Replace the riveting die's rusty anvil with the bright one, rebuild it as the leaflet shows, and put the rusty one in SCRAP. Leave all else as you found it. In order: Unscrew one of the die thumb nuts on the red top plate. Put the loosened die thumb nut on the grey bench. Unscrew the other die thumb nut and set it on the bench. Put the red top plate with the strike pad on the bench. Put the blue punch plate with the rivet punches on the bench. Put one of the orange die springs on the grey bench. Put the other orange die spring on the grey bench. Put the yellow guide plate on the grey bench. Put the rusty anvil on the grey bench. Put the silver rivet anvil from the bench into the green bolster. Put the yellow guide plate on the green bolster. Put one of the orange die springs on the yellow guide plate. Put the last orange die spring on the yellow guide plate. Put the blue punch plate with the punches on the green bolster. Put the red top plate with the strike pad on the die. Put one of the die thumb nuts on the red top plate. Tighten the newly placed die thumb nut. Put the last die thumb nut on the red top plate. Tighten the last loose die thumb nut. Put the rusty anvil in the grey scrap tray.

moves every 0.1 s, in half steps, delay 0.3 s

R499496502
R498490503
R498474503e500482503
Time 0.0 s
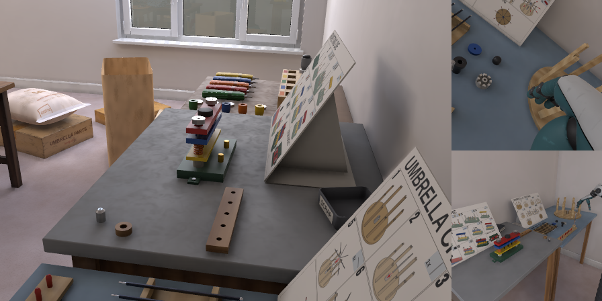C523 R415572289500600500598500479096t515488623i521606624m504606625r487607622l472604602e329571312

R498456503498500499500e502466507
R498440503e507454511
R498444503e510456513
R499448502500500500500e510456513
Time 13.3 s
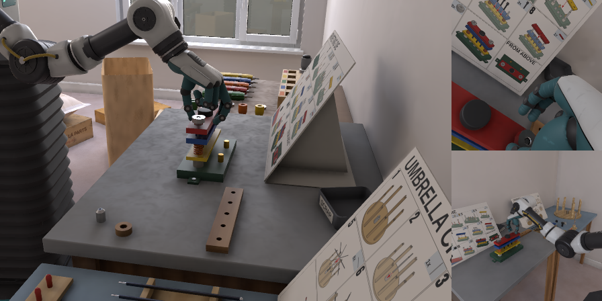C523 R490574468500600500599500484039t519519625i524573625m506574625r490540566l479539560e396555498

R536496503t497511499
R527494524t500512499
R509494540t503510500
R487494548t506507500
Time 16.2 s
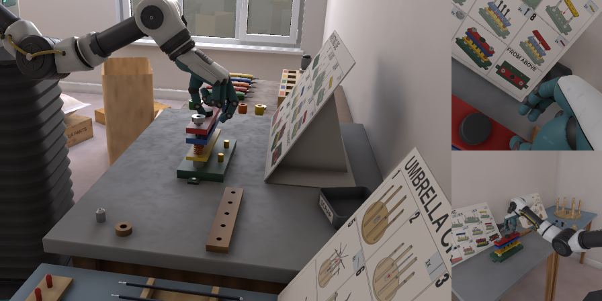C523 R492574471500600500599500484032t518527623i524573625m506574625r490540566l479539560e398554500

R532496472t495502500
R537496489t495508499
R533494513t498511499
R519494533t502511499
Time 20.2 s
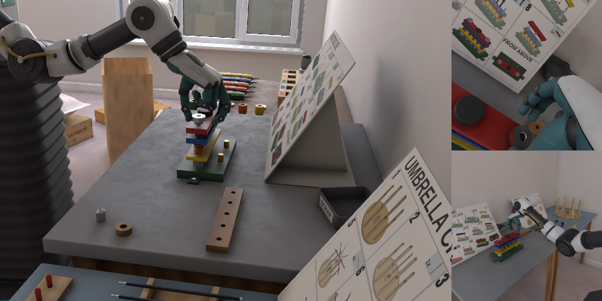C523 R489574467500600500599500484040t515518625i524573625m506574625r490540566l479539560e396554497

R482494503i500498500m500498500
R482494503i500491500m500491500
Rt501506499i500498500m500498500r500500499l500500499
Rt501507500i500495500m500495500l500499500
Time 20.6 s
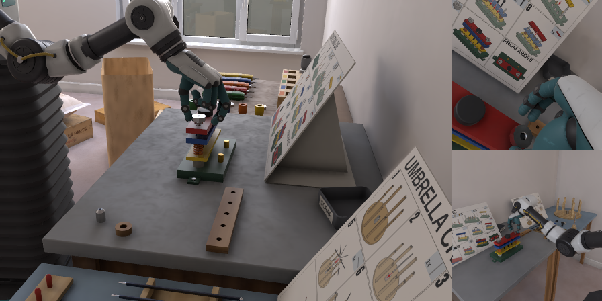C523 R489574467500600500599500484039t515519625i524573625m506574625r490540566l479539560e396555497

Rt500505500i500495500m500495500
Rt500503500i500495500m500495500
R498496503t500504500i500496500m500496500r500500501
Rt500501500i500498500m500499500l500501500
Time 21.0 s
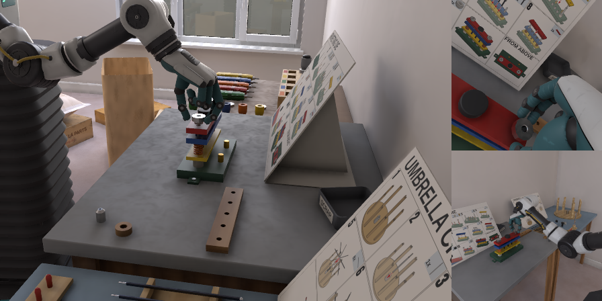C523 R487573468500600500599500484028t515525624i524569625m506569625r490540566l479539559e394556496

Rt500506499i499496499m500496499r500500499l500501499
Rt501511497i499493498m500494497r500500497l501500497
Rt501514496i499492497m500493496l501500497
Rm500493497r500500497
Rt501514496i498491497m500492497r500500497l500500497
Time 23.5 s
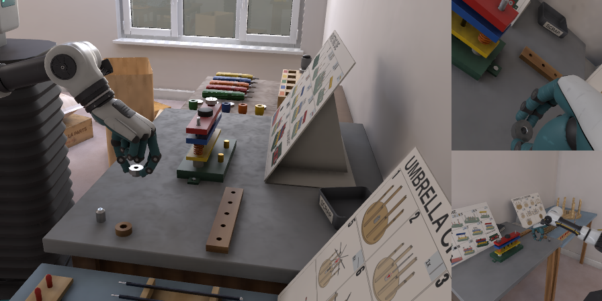C523 R459592443499600500599501484020t515528624i524563626m506563625r490542556l478542551e359559469

hold
hold
Rt501510498i499495498m500495498
Rt500502500i500499500m500499500
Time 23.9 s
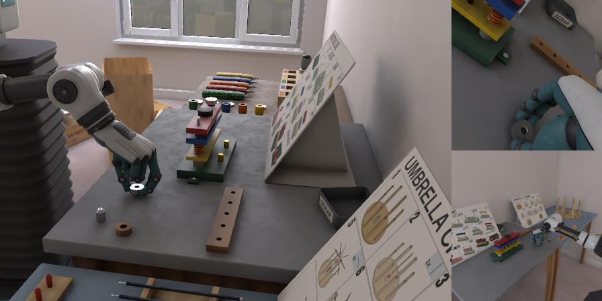C523 R459603443500600500599500484020t515528624i524563626m506563625r490542556l478542551e359563472

Rt500498500i500502500m500502500
Rt500497500i500504500m500504500
Rt500494500i500508500m500508500r500500501l500500501
Rt500493500i500508500m500508500r500500503l500498504
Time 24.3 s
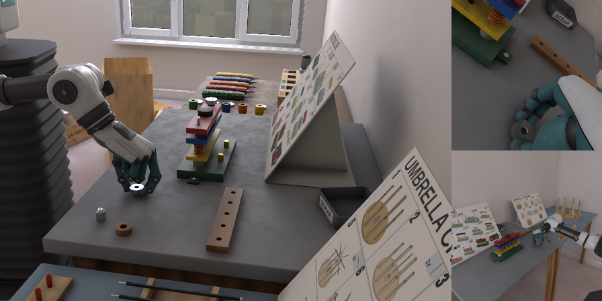C523 R459603443500600500599500484021t515527624i524564626m507563626r490542556l478542551e359563472

Rt500497500i500505500r500499503l500499503
Ri500501500m500502500r500498506l501498505
R499488502r500500504l501500503
R499462502r500500504l500500503
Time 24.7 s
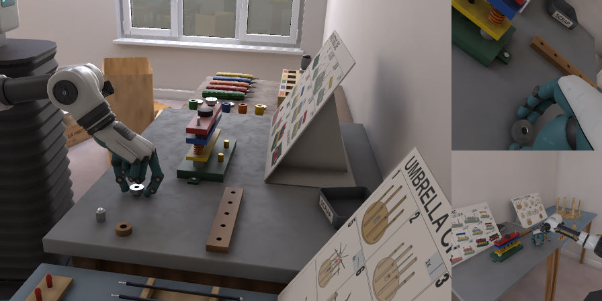C523 R459603444500600500599500484034t515522624i524571626m506571626r490542557l478541552e359563472

R499434502r500500502l500500502
R501410506r500500502
R506400515r500500502
R513398528l501500501
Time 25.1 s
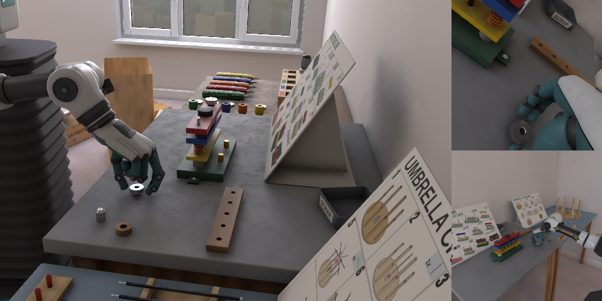C523 R459600444500600500599500484036t515521624i524572626m507573626r490541563l478540557e359562471

R522404543t500499500i500501500r500499501
R531420558
R538434571l500499501
R543450581
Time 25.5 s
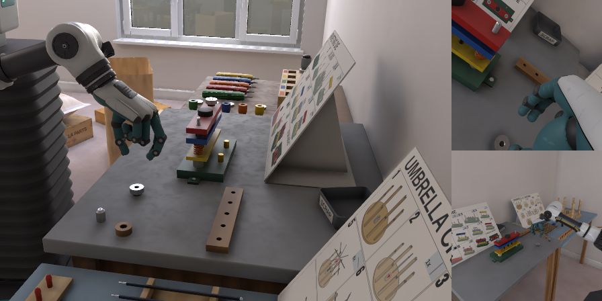C523 R460581446500600500599500484036t515521624i524572626m507573626r490541565l478540558e362556468

R547466586
R548480590
R549488593
R549494593
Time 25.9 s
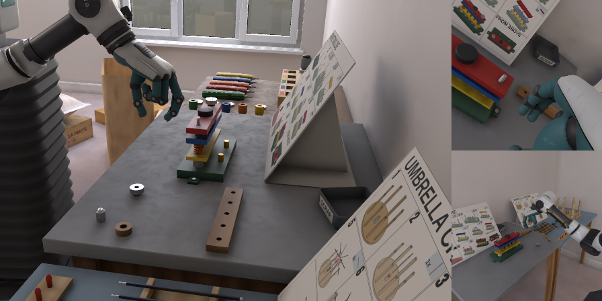C523 R468568460500600500599500484038t515520624i524573626m507573626r490540566l479539560e376559478

R547498591
R549500593
R547504591
R547512589
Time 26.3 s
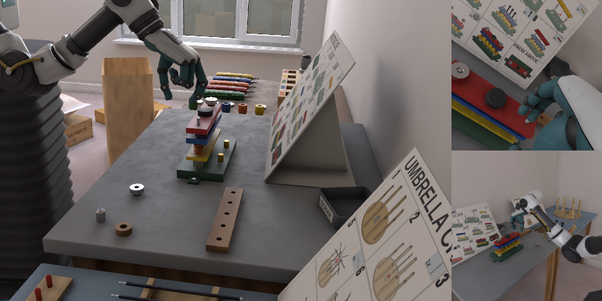C523 R479565478500600500599501484038t515520624i524573626m507573626r490540566l479539560e391561498

R540524575
R521536545
R503540515
R496526499
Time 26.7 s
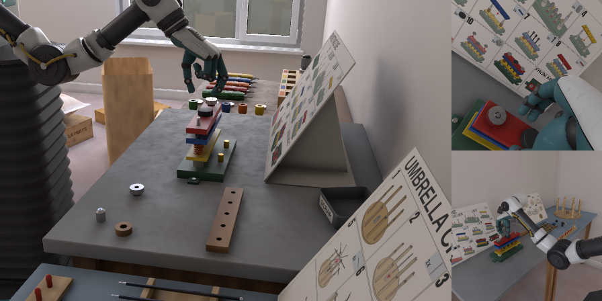C523 R490567497499600500599501484038t515520624i524573626m507573626r490540566l479539560e400559517

hold
hold
hold
R520496485
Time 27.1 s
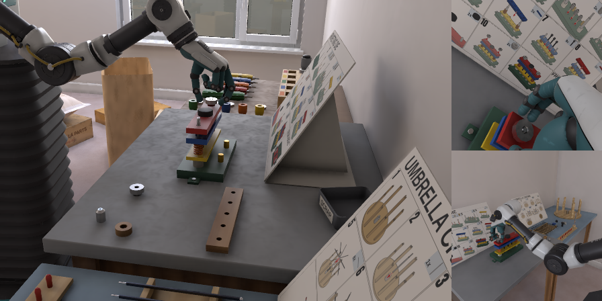C523 R492575502499600500599501484038t515520624i524573626m507573626r490540566l479539560e399561521

R541498468
R548496472
R543496491t500506500
R533494513t502510500
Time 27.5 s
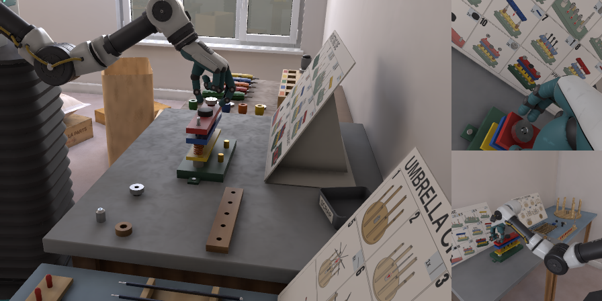C523 R494575501500600500599500484038t515520624i524573626m507573626r490540566l479539560e400560521

R518494532t504509500
R495494545t505507499
R475496547t507503500
R461498536t506496501
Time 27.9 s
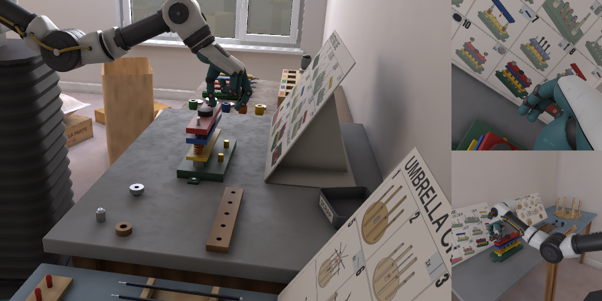C523 R503575497499600500599501484040t511517625i524573626m507573626r490540566l479539560e406551520

R455500518t504491502
R463500491t501490501
R480498474t498494500
R502496466t497497500
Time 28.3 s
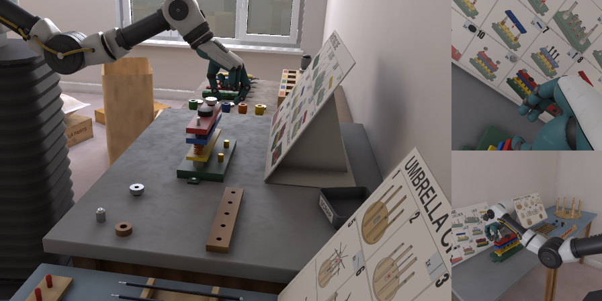C523 R501574504500600500599500484027t516531623i524573626m507573626r490540566l479539560e404555524

R519498464t495500500
R532496472t494504500
R540496488t495510499
R534494512t499512499
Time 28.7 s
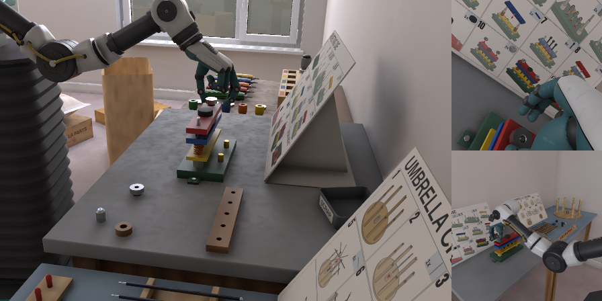C523 R496575501500600500599500484042t520516625i524573626m507573626r490540566l479539560e401558521

R519494533t502511499
R495494545t503506500
R475494547t505502500
R461498536t506497501
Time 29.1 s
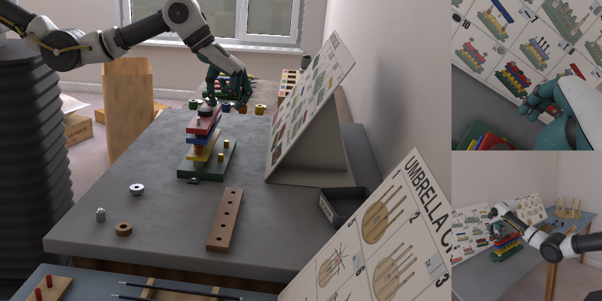C523 R502575497499600500599501484041t511517624i524573626m507573626r490540566l479539560e406551519

R457500519t505490502
R462500493t502487503
R477500474t499487502
R502498463t498492501
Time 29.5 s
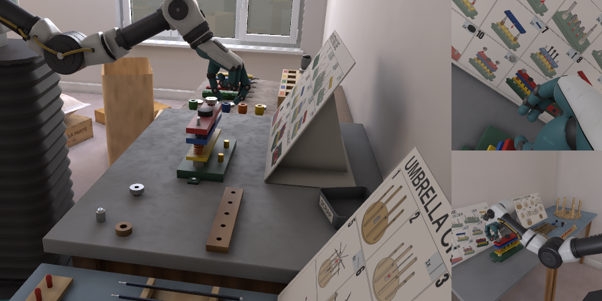C523 R500574505500600500599500484025t515533622i524573626m507573626r490540566l479539560e404555524

R520498462t495495500
R532496472
R539496490t494507499
R533494513t498511499
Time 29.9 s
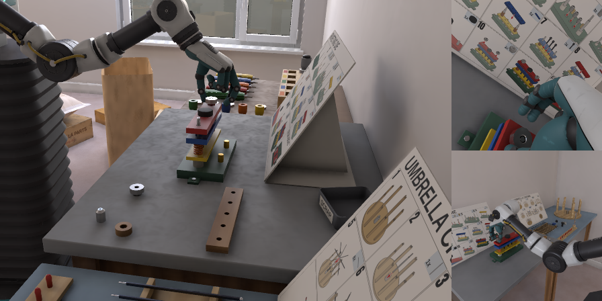C523 R496575501500600500599500484042t520516625i524573626m507573626r490540566l479539560e401558521

R519494533t501512499
R497494546t504510500
R478494549t507507500
R463498540t509499501
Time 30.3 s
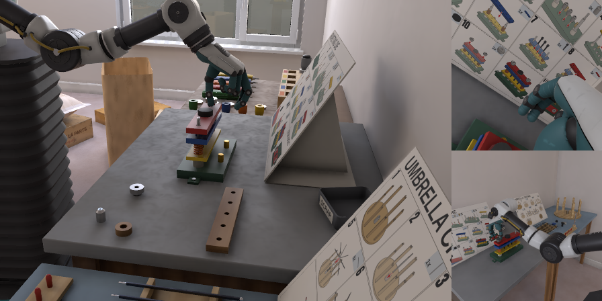C523 R502575497499600500599501484046t511512624i524573626m507573626r490540566l479539560e406551519

R454502522t509491503
R461502494t505486503
R477500474t500487502
R502496463t498494500
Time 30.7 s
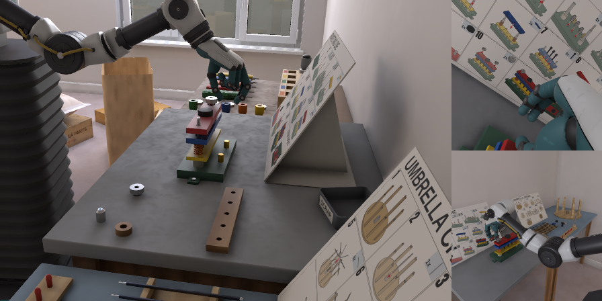C523 R501574505500600500599500484024t514534622i524573626m507573626r490540566l479539560e404555524

R520498465t495498500
R533494475t494502500
R539494490t494509500
R534494512t498513499
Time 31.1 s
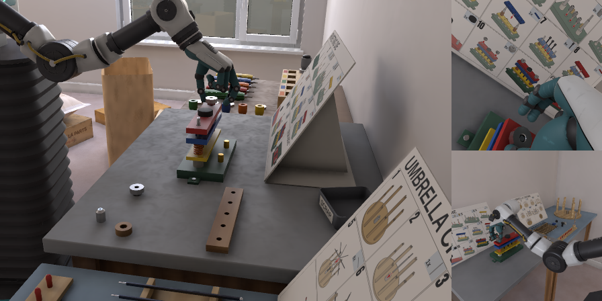C523 R496574501500600500599500484042t520516625i524573626m507573626r490540566l479539560e401558521

R519494533t502512499
R497494546t504508499
R477496548
R462498538t506497501
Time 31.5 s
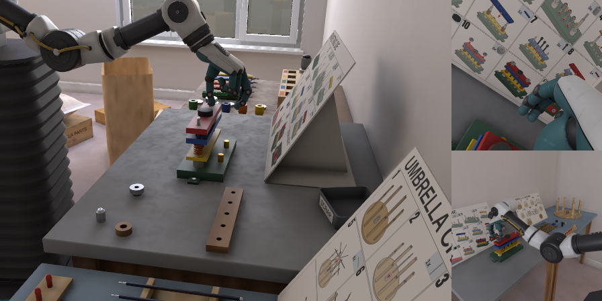C523 R502574497499600500599501484040t511517625i524573626m507573626r490540566l479539560e406551519

R455500521t505490502
R464502494t502486503
R477500477t499486502
R489496481t498491501
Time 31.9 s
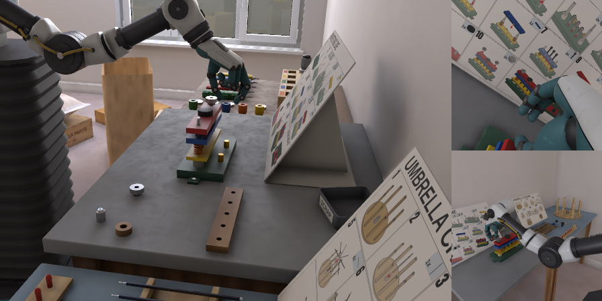C523 R500574505500600500599500484024t515534622i524573626m507573626r490540566l479539560e404555524

Rt496495500
Rt497500500
Rt498503500
R498496503t499504500
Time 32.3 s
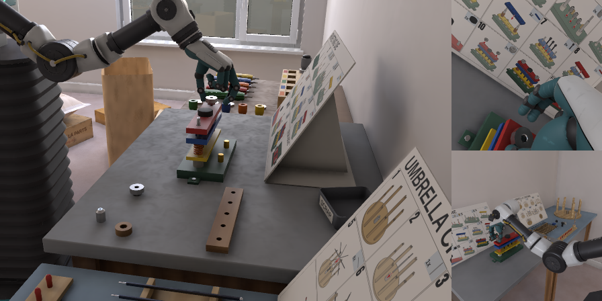C523 R495574502500600500599500484040t518517625i524573626m507573626r490540566l479539560e401559521

hold
R503496493
R516496477t500503500
R528496471t499504499
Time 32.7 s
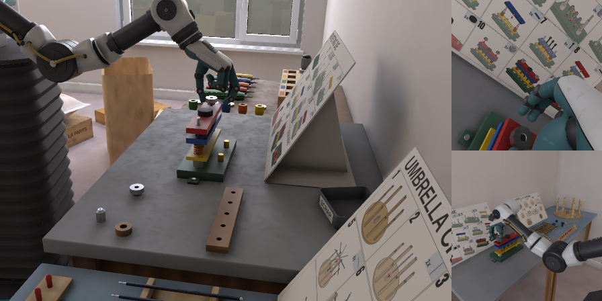C523 R495574502500600500599500484040t515518625i524573626m507573626r490540566l479539560e401559521

R537496479t497509499
R537496499t499513499
R528494522t503513499
R507494539t504509499
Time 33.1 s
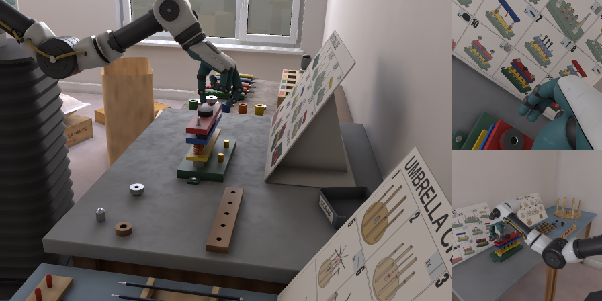C523 R498574498499600500599501484047t515511625i524573626m507573626r490540566l479539560e403555519

R485494547t504503499
R467498538t503499500
R457498525t503494501
R459500503t502491502
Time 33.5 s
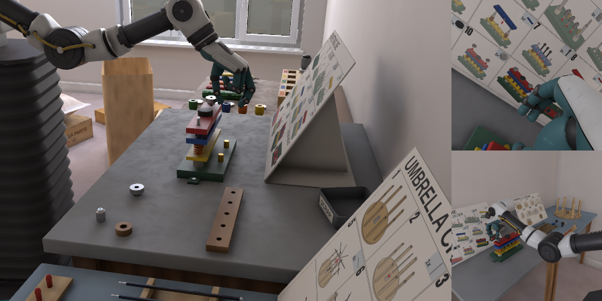C523 R504574500499600500599501484031t513526624i524573626m507573626r490540566l479539560e406551521

R471500482t499489502
R491496467t498492501
R511496460t496494501
R526496464t494497500
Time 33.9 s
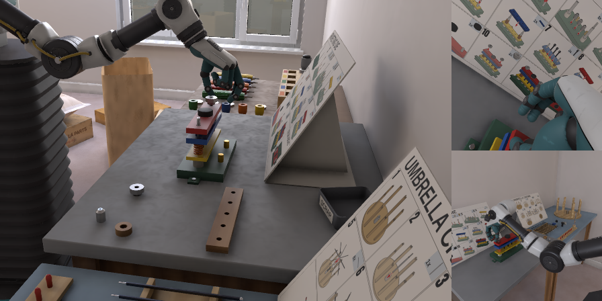C523 R497574506500600500599500484032t518526623i524573626m507573626r490540566l479539560e402558524

R537496476t494504500
R537496499t496510499
R528494522t500512499
R509494540t503511499
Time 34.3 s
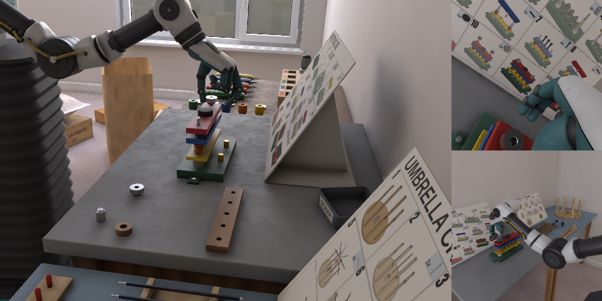C523 R498574498499600500599501484048t517509625i524573626m507573626r490540566l479539560e403555519

R487494548t506509500
R469496545t509503501
R458498530t509494502
R458502508t507488503
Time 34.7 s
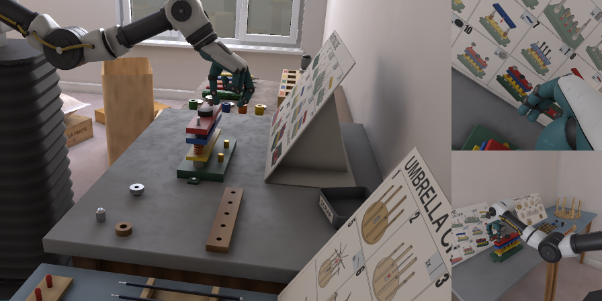C523 R503574499500600500599500484035t507522623i524573626m507573626r490540566l479539560e406551521

R471500482t502490502
R491498467t499494501
R511496460t497498500
R528496468t496501499
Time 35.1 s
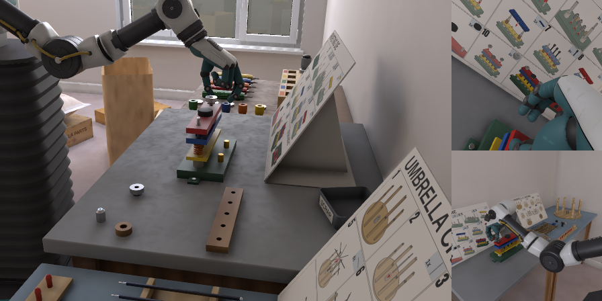C523 R497574506500600500599500484033t518525624i524573626m507573626r490540566l479539560e402558524

R538496484t497506499
R537496504t500508499
R526494526t502506500
R504494539t503504500
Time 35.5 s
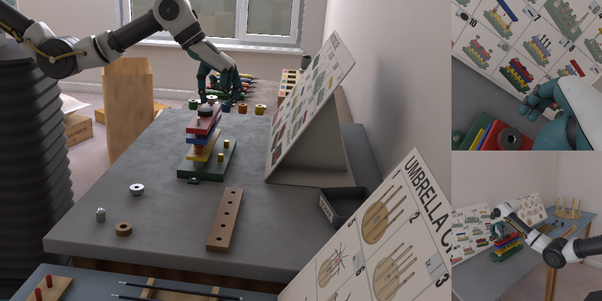C523 R498574498499600500599501484044t514514625i524573626m507573626r490540566l479539560e403555519

R484494546
R468498541t503497500
R459500526t502492501
R459500503t500491501
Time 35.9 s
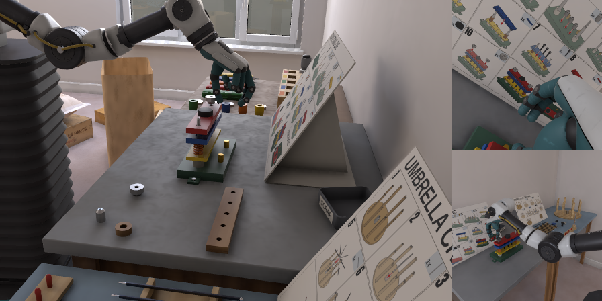C523 R504573500500600500599500484032t513526624i524573626m507573626r490540566l479539560e406550521

R474498482t499493501
R492496468t499497501
R512496463
R527496470t499502500
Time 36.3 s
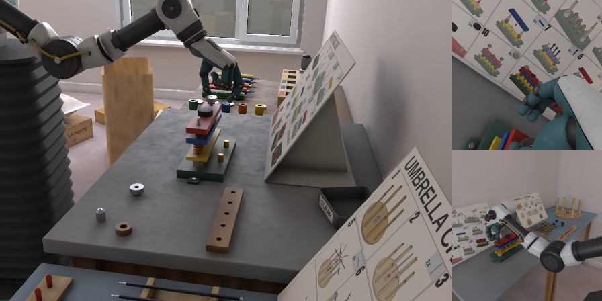C523 R498574506500600500599500484035t517523624i524573626m507573626r490540566l479539560e402558524

R538496484t499507499
R536496506t501508499
R526496526t503506499
R504496539
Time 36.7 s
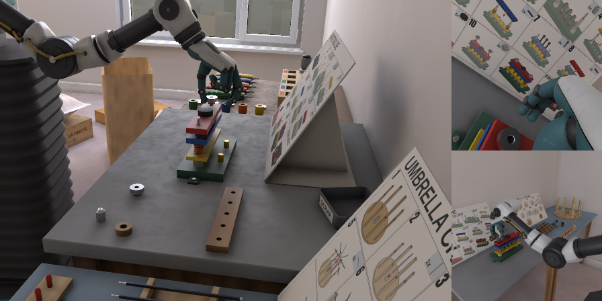C523 R498574498499600500599501484044t513514625i524573626m507573626r490540566l479539560e403555519

R484496546t503500500
R467498538t503496501
R457500525t502492502
R459500503t499491502
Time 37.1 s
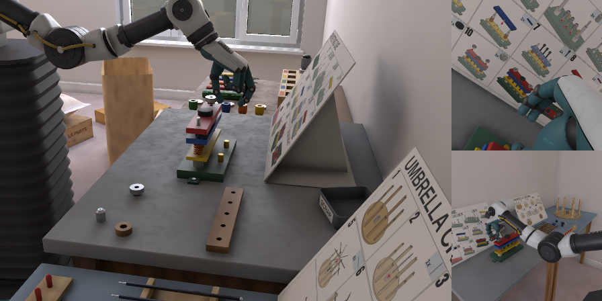C523 R504573500500600500599500484032t513526623i524573626m507573626r490540566l479539560e406550521

R473498483t498493501
R486496479t498498500
R494496488
Rt499502500
